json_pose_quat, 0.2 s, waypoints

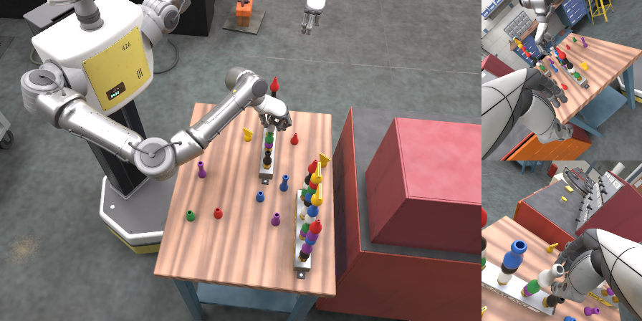R 580 228 211, 0 0 -100, 86 50 1, 28, tips 15 27 133, 26 71 136, 6 71 134, -11 46 60. L 438 640 297, 0 0 -100, -37 93 0, 42, tips 14 -21 134, 26 -80 135, 6 -80 135, -11 -43 71. Base. Camera 987 -465 1196, -34 43 -83, 78 62 0
{"right": {"position": [0.580, 0.228, 0.211], "rotation": [0.000, 0.499, 0.867, 0.003], "gripper": 0.028, "thumb": [0.015, 0.027, 0.133], "index": [0.026, 0.071, 0.136], "middle": [0.006, 0.071, 0.134], "ring": [-0.011, 0.046, 0.060]}, "left": {"position": [0.438, 0.640, 0.297], "rotation": [0.000, 0.189, -0.982, 0.000], "gripper": 0.042, "thumb": [0.014, -0.021, 0.134], "index": [0.026, -0.080, 0.135], "middle": [0.006, -0.080, 0.135], "ring": [-0.011, -0.043, 0.071]}, "base": [0.000, 0.000, 0.000]}

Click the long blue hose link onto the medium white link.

{"right": {"position": [0.620, 0.201, 0.200], "rotation": [0.000, 0.482, 0.876, 0.002], "gripper": 0.042, "thumb": [0.014, 0.021, 0.134], "index": [0.026, 0.080, 0.136], "middle": [0.006, 0.079, 0.135], "ring": [-0.011, 0.044, 0.067]}, "left": {"position": [0.438, 0.639, 0.297]}}
